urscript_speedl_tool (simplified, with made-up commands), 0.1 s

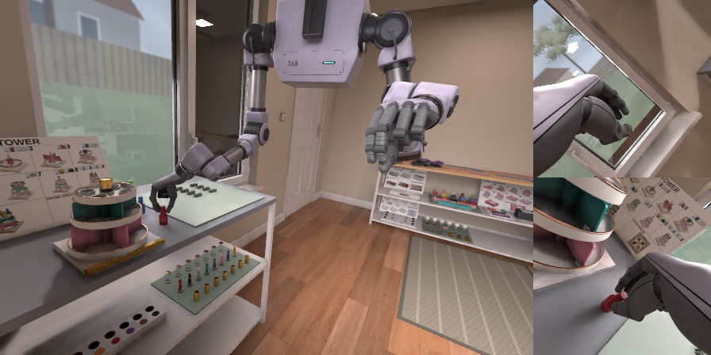R -327 331 789, -7 100 1, -100 -7 4, 17, tips 15 31 125, 22 62 126, 5 63 125, -11 40 66, -27 38 60. L 187 55 388, -33 82 -47, 69 54 48, 15, tips 15 -32 124, 22 -62 125, 5 -62 125, -11 -40 66, -27 -38 60. Base. Camera 390, 2 24 97, 100 -8 0

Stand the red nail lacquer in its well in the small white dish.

right: speedl(in_tool([0.000, 0.000, 0.000, 0.00, 0.00, 0.00]), a=5)
right: rq_move(255)
right: set_thumb([0.000, 0.018, 0.000])
right: set_index([-0.002, -0.023, 0.000])
right: set_middle([0.000, -0.017, 0.000])
right: set_ring([0.000, 0.000, 0.000])
right: set_little([0.000, 0.000, 0.000])
left: speedl(in_tool([0.000, 0.000, 0.000, 0.00, 0.00, 0.00]), a=5)
left: rq_move(214)
left: set_thumb([0.000, 0.000, 0.000])
left: set_index([0.000, 0.000, 0.000])
left: set_middle([0.000, 0.000, 0.000])
left: set_ring([0.000, 0.000, 0.000])
left: set_little([0.000, 0.000, 0.000])
set_base([0.000, 0.000, 0.00])
